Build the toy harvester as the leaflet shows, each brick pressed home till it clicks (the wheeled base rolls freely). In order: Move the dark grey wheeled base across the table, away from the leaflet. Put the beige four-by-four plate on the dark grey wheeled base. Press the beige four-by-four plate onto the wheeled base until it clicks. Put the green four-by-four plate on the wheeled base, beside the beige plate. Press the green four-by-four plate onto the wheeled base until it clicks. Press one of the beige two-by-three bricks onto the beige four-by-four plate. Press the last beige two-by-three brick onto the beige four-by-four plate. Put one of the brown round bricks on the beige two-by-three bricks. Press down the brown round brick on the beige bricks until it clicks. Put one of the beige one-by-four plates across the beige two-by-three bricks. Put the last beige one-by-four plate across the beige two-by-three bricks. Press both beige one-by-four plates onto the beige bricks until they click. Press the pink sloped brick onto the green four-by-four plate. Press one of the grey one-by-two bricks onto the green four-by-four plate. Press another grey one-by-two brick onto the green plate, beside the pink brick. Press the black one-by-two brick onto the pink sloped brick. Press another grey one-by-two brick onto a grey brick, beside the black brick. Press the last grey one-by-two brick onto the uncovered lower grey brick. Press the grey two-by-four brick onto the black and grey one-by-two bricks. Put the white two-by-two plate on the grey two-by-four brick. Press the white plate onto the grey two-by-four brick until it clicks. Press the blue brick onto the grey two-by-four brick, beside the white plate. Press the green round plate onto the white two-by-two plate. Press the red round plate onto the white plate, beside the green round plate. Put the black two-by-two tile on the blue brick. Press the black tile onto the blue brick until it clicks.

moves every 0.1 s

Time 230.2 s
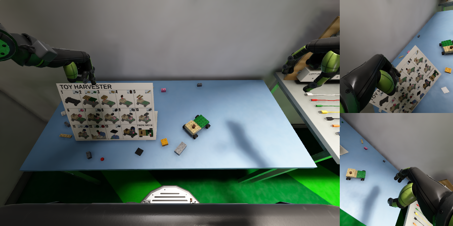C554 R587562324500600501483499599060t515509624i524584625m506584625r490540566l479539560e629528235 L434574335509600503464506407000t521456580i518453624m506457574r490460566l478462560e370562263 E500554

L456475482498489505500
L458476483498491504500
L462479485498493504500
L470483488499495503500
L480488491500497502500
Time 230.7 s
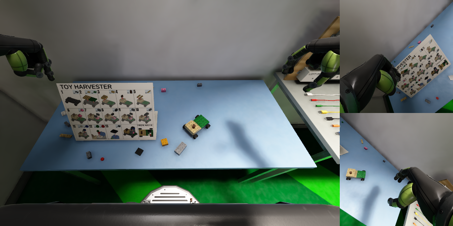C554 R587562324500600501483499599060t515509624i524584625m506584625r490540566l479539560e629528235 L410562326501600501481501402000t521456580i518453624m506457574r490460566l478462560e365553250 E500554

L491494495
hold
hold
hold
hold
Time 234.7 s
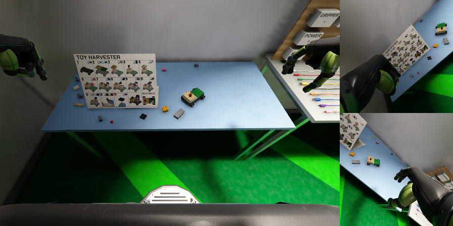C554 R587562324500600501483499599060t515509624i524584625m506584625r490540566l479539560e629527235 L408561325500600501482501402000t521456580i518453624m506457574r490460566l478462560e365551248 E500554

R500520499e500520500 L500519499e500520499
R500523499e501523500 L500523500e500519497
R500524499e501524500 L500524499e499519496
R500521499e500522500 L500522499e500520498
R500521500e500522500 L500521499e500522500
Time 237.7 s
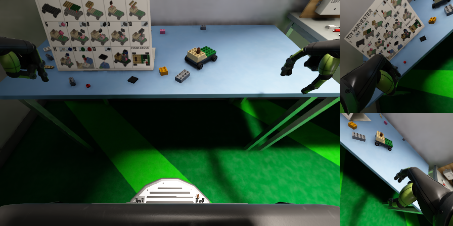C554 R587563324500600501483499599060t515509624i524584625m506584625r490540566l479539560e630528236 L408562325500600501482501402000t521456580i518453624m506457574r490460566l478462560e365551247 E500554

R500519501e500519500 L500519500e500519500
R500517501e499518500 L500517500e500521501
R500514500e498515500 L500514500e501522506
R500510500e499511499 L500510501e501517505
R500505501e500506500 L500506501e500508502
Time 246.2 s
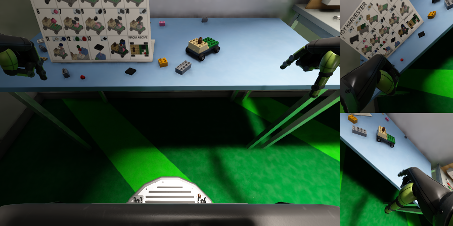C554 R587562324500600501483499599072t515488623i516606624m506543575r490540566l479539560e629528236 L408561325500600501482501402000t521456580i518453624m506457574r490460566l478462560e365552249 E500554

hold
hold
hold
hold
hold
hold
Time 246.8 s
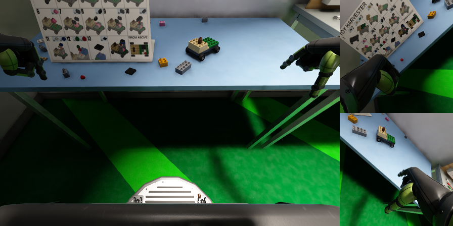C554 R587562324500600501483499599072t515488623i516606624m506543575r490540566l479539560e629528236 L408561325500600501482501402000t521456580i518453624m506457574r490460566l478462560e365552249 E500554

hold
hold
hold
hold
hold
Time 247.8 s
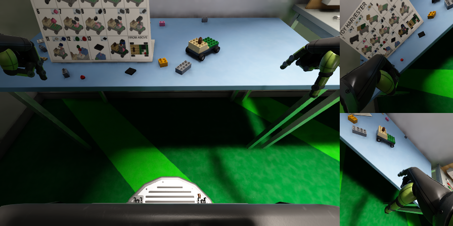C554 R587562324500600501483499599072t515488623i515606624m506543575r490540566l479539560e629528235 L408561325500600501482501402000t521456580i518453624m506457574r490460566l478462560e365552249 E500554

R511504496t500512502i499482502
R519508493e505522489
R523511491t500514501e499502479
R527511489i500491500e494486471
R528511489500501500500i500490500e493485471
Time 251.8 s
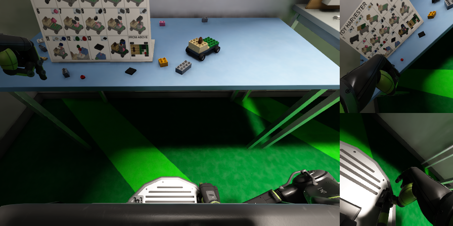C554 R537692266500600500497500600029t515516624i515577626m506543574r490540566l479539560e602608261 L408560325500600501482501402000t521456580i518453624m506457574r490460566l478462560e365552249 E500554

R501500500500500500500
hold
hold
hold
hold
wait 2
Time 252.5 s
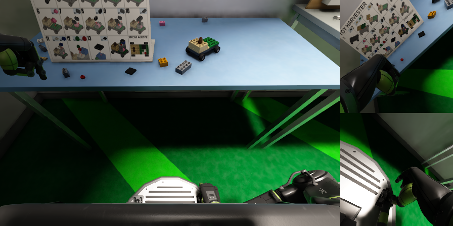C554 R537692266500600500496500600029t515516624i515577626m506543574r490540566l479539560e602608261 L408560325500600501482501402000t521456580i518453624m506457574r490460566l478462560e365552249 E500554

R500499501
R500499502
hold
R500500501
hold
hold
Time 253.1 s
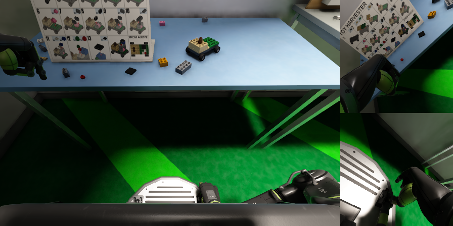C554 R537692266500600500496500600029t515516624i515577626m506543574r490540566l479539560e602607261 L408560325500600501482501402000t521456580i518453624m506457574r490460566l478462560e365552249 E500554

R500500501500496500500t500488500i500512500
R500500502501490500500t500476500i500524500
R501501502503482500500t500474499i500524499
R500503502504475500500i500516497e511489501
R500504502505470499500t500493498e514488496
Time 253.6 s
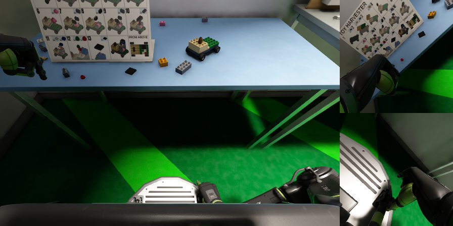C554 R537693267500600504472496596067t515491624i515602625m506543574r490540566l479539560e605604262 L408561325500600501482501402000t521456580i518453624m506457574r490460566l478462560e365552249 E500554

R501503500505468499500e514487497
R501503499504468498500e513488498
R501503499504468497500t500499500
R500503499505468497500e508490501
R500503498505468497500
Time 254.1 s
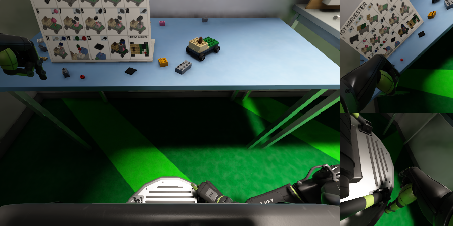C554 R537695267500599513422492562072t515487623i515605623m506543574r490540566l479539560e611598262 L408560325500600501482501402000t521456580i518453624m506457574r490460566l478462560e365552249 E500554

R501504498505469496500
R500503499505469495500e502493507
R500503498504471495500
R501503498504474495500e499495509
R500503499503479496500
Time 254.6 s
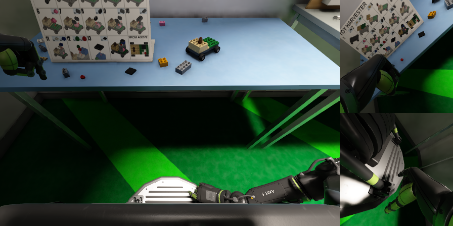C554 R537697266499597522401497511072t515488623i515605623m506543574r490540566l479539560e611595266 L408561325500600501482501402000t521456580i518453624m506457574r490460566l478462560e365552249 E500554

R500502499502485497500e497499507
R500501499501492498500
R500500500500497499500
R500500501
hold
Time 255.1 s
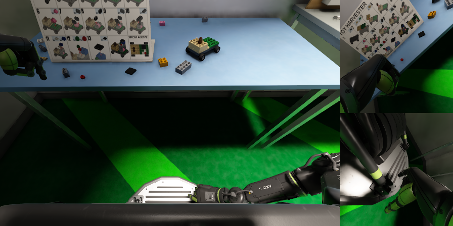C554 R537698266499597524400500496072t515488623i515605623m506543574r490540566l479539560e610594269 L408561325500600501482501402000t521456580i518453624m506457574r490460566l478462560e365552249 E500554

hold
hold
hold
hold
hold
hold
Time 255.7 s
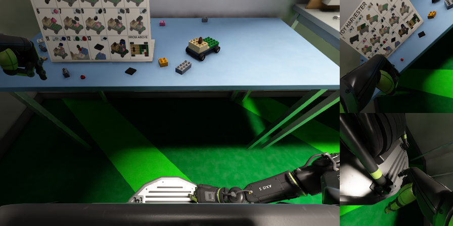C554 R537698266499597524400500496072t515488623i515605623m506543574r490540566l479539560e610594269 L408560325500600501482501402000t521456580i518453624m506457574r490460566l478462560e365552249 E500554

hold
hold
hold
hold
hold
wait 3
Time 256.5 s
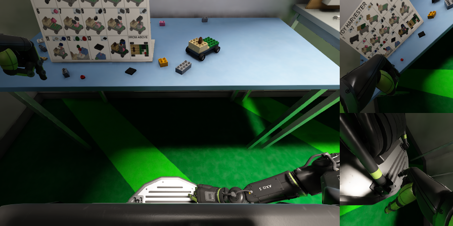C554 R537698266499597524400500496072t515488623i515605623m506543574r490540566l479539560e610594269 L408561325500600501482501402000t521456580i518453624m506457574r490460566l478462560e365552249 E500554

hold
hold
hold
hold
hold
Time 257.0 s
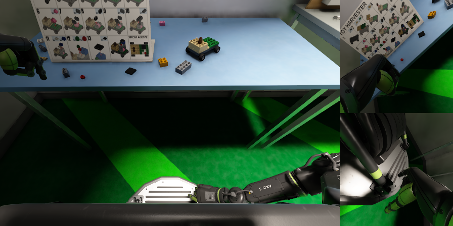C554 R537698266499597524400500496072t515488623i515605623m506543574r490540566l479539560e610594269 L408560325500600501482501402000t521456580i518453624m506457574r490460566l478462560e365552249 E500554

Rt499492497i502504499
Rt499491497
Rt499491497i502504499
Ri503502499
Rt500497499
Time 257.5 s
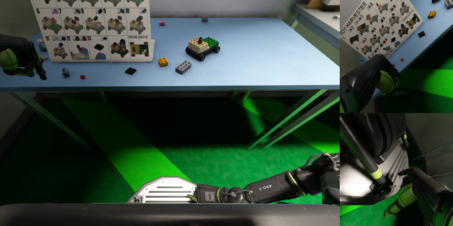C554 R537698266499597524400500496082t514479620i517610622m506543574r490540566l479539560e610594269 L408560325500600501482501402000t521456580i518453624m506457574r490460566l478462560e365552249 E500554

Rt500498499i503502499
Rt500498499i503502499
Ri503502499
Rt500498499
Ri501502499
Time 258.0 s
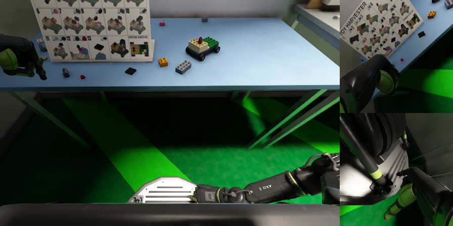C554 R537698266499597524400500496083t514476618i522605624m506543574r490540566l479539560e610594269 L408560325500600501482501402000t521456580i518453624m506457574r490460566l478462560e365552249 E500554

Ri501502499
hold
Ri500502499
Rt504499499i499502499
Rt505499500i500502500
hold
Rt504500500i501502499
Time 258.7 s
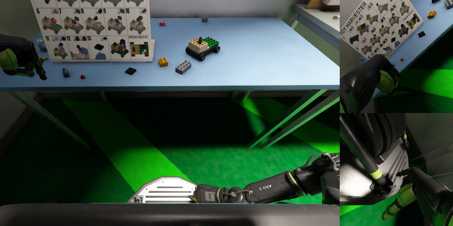C554 R537698266499597524400500496083t518475618i522604625m506543574r490540566l479539560e610594269 L408560325500600501482501402000t521456580i518453624m506457574r490460566l478462560e365552249 E500554

Rt504499499i500502499
Rt504499499i500504498
hold
Rt501500500i500504498
Rt501499500i500504498
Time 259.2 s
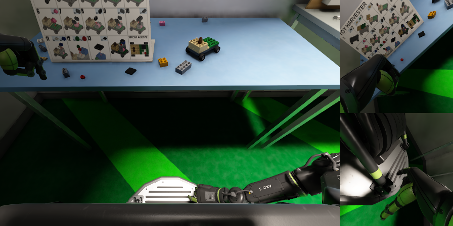C554 R537698266499597524400500496086t523474617i522608623m506543574r490540566l479539560e610594269 L408560325500600501482501402000t521456580i518453624m506457574r490460566l478462560e365552249 E500554

Ri501504498
Rt501500500i501504498
Rt504500500i501504498
Ri500504498
Ri500504498
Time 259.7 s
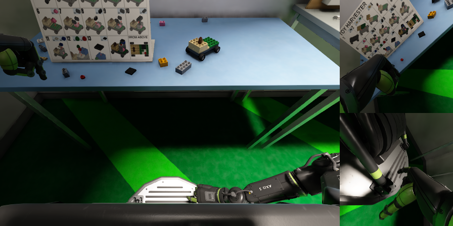C554 R537698266499597524400500496089t526474617i523614620m506543574r490540566l479539560e610594269 L408560325500600501482501402000t521456580i518453624m506457574r490460566l478462560e365552249 E500554

Rt504499499i500504498
Ri501504498
Rt503499499i500504498
Ri500504498
Rt501500500i500504498
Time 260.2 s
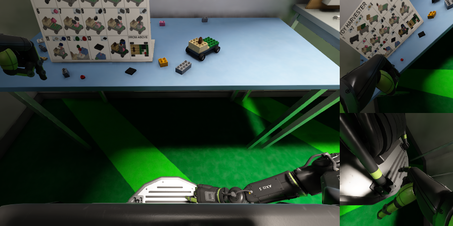C554 R537698266499597524400500496093t531474617i523620616m506543574r490540566l479539560e610594269 L408560325500600501482501402000t521456580i518453624m506457574r490460566l478462560e365552249 E500554

Rt501500500i500504498
Ri500504498
R500501501498499500500i500504498
R499503503497498500500i501503498
R499504505496498500500
R499504504495498500500
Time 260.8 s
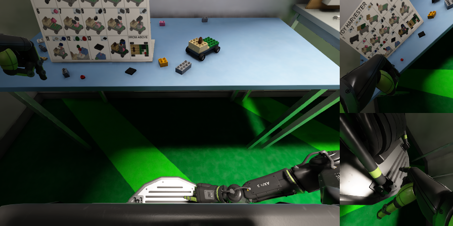C554 R537699267499598521400500494096t532474617i524626614m506543574r490540566l479539560e609594271 L408560325500600501482501402000t521456580i518453624m506457574r490460566l478462560e365552249 E500554

R499504504495497499500
R499504504495497499500
R499505504495497500500
R500505504494497500500
R499504503495497500500
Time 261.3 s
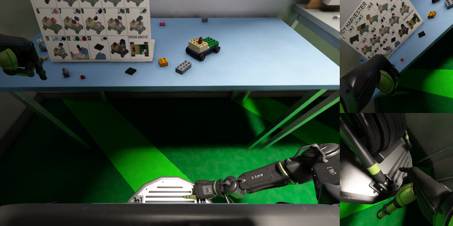C554 R536702269499599511401500489096t532474617i524626614m506543574r490540566l479539560e606594276 L408561325500600501482501402000t521456580i518453624m506457574r490460566l478462560e365552249 E500554

R499504503496498500500
R500505502497499500500
R499505502497499500500
R500505502
R500505501
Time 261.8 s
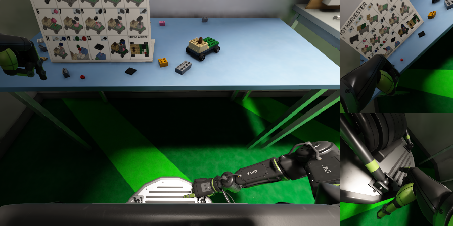C554 R536704270499600505401499486096t532474617i524626614m506543574r490540566l479539560e604596277 L408561325500600501482501402000t521456580i518453624m506457574r490460566l478462560e365552249 E500554

R501506499
R500505499
R500503501
hold
hold
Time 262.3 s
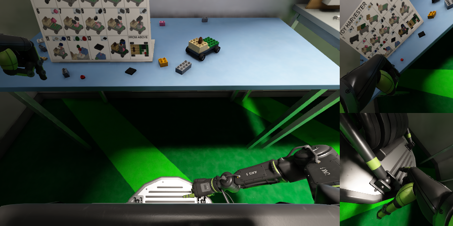C554 R536707270499600505401500486096t532474617i524626614m506543574r490540566l479539560e603597276 L408561325500600501482501402000t521456580i518453624m506457574r490460566l478462560e365552249 E500554

hold
hold
Rt493509505i498496503
Rt493507504
Rt494510505i499496503
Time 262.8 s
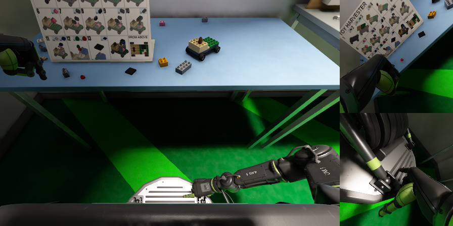C554 R536707270499600505401500486088t527479620i523622616m506543574r490540566l479539560e603597276 L408561325500600501482501402000t521456580i518453624m506457574r490460566l478462560e365552249 E500554

Rt496510504i501496503
Rt497510503i501496502
Rt497510503i501496502
Rt496511503i500496502
Rt498511502i500496502
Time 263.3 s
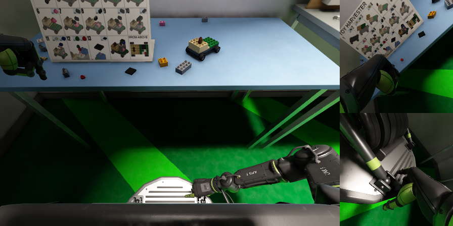C554 R536707270499600505401500486072t522492624i523614621m506543574r490540566l479539560e603597276 L408561325500600501482501402000t521456580i518453624m506457574r490460566l478462560e365552249 E500554

Rt499509502i500496502
Rt500505501i500496502
Rt501507501i500496502
Rt500505501i499496502
Rt500504500i499496501
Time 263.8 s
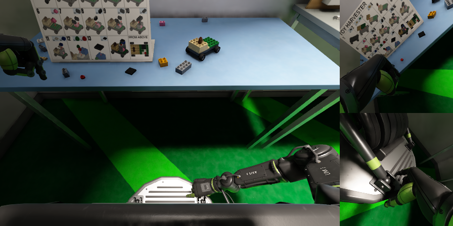C554 R536706270499600505401500486061t520499626i523608624m506543574r490540566l479539560e603597276 L408561325500600501482501402000t521456580i518453624m506457574r490460566l478462560e365552249 E500554

Ri499496501
Ri500496501
Rt501507501i500496502
Rt501509501i500496501
hold
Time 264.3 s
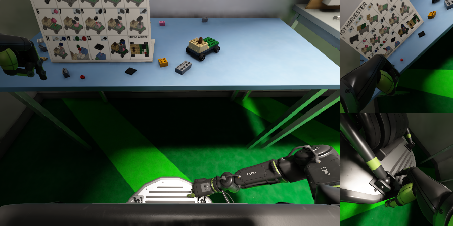C554 R536706270499600505401499486059t519500626i522605624m506543574r490540566l479539560e603597276 L408561325500600501482501402000t521456580i518453624m506457574r490460566l478462560e365552249 E500554

Rt501507501i500496502
Rt502508500i500496501
hold
Ri500496501
Rt502510500i500496501
Ri500496501
hold
R500501499i500496501
Rt502509500i500496501
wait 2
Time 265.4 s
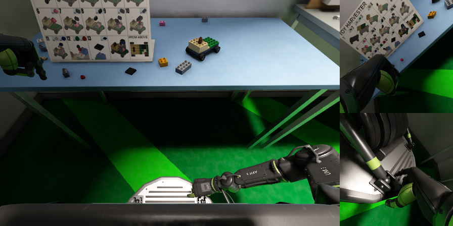C554 R536706270499600505401500486055t519503625i523603625m506543574r490540566l479539560e603597276 L408561325500600501482501402000t521456580i518453624m506457574r490460566l478462560e365552249 E500554

hold
Ri500496501
hold
Rt502509501
hold
Ri500496501
R500500499 L501498500
R500498499i500496501e498498501 L501496500e500498500
R499497499t502509500i500496501e498497501 L501495501e500496500
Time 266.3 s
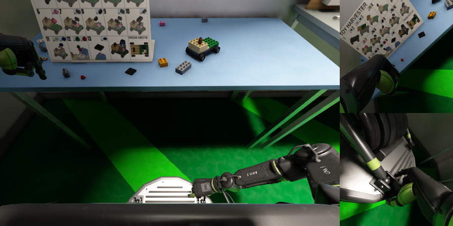C554 R536706269499600505401500486047t520509626i522599626m506543574r490540566l479539560e603597276 L408560325500600501482501402000t521456580i518453624m506457574r490460566l478462560e365552249 E500554

Rt502508500i500495501e499499499 Le500497500
Rt501505500
Rt501505500i500495501
Ri500495501
hold
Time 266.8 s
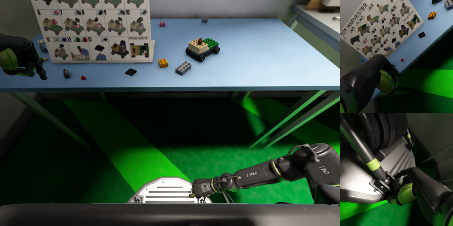C554 R536706270499600505401500486039t521514626i522592627m506543574r490540566l479539560e603597277 L408560325500600501482501402000t521456580i518453624m506457574r490460566l478462560e365552249 E500554

Ri500495501
hold
R500500500t501498499i499502499
Rt500502499i499495500
hold
Rt501505500
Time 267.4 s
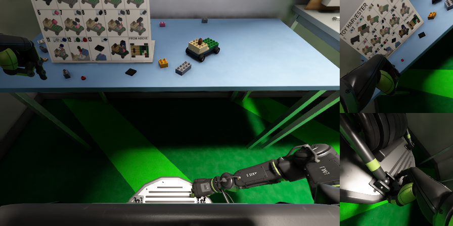C554 R536706270499600505401500486035t522516625i522588627m506543574r490540566l479539560e603597276 L408560325500600501482501402000t521456580i518453624m506457574r490460566l478462560e365552249 E500554

Ri500495500
Rt501504500i500495500
Rt500502500
Ri500495500
hold
hold
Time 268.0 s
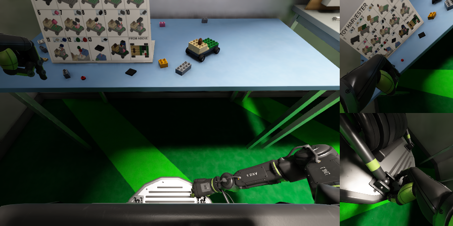C554 R536706269499600505401499486028t522520625i521583627m506543574r490540566l479539560e603597276 L408560325500600501482501402000t521456580i518453624m506457574r490460566l478462560e365552249 E500554

Ri500495500
hold
hold
Rt500505500
Ri500495500
hold
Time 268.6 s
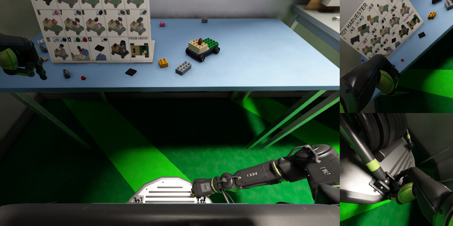C554 R536706269499600505401499486024t522523625i521581627m506543574r490540566l479539560e603597276 L408560325500600501482501402000t521456580i518453624m506457574r490460566l478462560e365552249 E500554

hold
Ri500495500
hold
hold
Ri500495500
hold
hold
Ri500495500
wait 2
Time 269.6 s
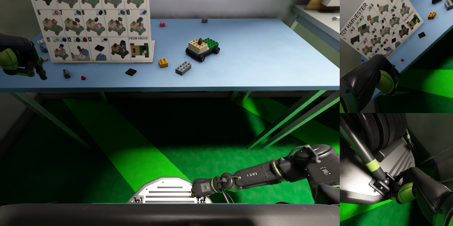C554 R536706269498600505401499486020t522525625i521575628m506543574r490540566l479539560e603597276 L408560325500600501482501402000t521456580i518453624m506457574r490460566l478462560e365552249 E500554

Ri500495500
hold
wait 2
R501500500i500495500 L500498500
R501499500 L500497500
Ri500495500
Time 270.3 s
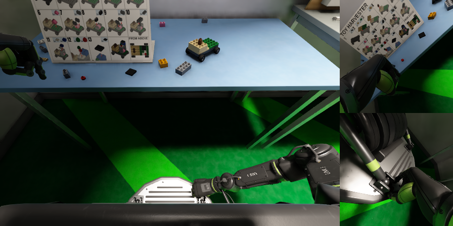C554 R536706269499600505401499486017t522525625i521571628m506543574r490540566l479539560e603597276 L408560325500600501482501402000t521456580i518453624m506457574r490460566l478462560e365552249 E500554

Ri500498500
hold
Ri500501500
hold
hold
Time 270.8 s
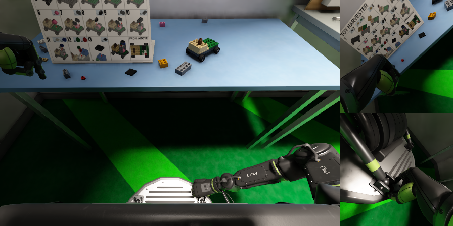C554 R536706269499600505401500486016t522525625i521569628m506543574r490540566l479539560e603597277 L408560325500600501482501402000t521456580i518453624m506457574r490460566l478462560e365552249 E500554

hold
hold
hold
hold
hold
